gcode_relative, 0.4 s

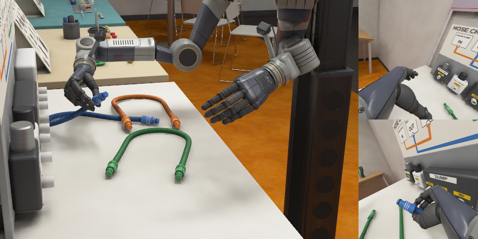R 549 -16 117, -39 71 -59, 83 55 12, 4, tips 16 34 123, 24 58 126, 4 48 126, -10 43 56, -22 42 51. L 311 314 206, 76 -33 -56, -47 -87 -13, 96, tips 15 12 123, 21 -106 124, 4 -106 125, -13 -107 122, -28 -104 102. Base. Camera 675 1472 609, -23 -91 -34, -97 24 0

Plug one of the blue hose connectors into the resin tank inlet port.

T1 G91 G1 X12.8 Y-35.1 Z-0.6 A-2.5 B-1.5 C-21.4 S0.0
T1 M100 (thumb) -0.3 -4.0 3.2
T1 M100 (index) 0.6 2.1 1.2
T1 M100 (middle) 0.4 2.4 2.0
